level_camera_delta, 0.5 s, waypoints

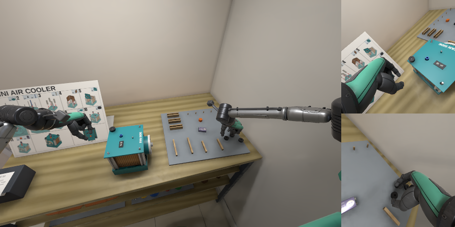R 304 563 464, -1 100 0, 90 1 45, 37, tips 15 21 124, 24 73 125, 6 73 125, -10 40 66, -22 39 59. L -332 429 342, 16 99 -5, -11 -3 -99, 7, tips 15 -31 125, 16 -62 125, 6 -43 74, -10 -40 66, -22 -39 59. Base. Head -14 41. Camera 616, 0 68 74, 100 -1 0

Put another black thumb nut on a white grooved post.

R508509490500502499499t500500501i500499501m500500500r500500499l500500500 L500500500500500500499t500500500i499500500m499500500r500500499l501500500 B500500500 E501500
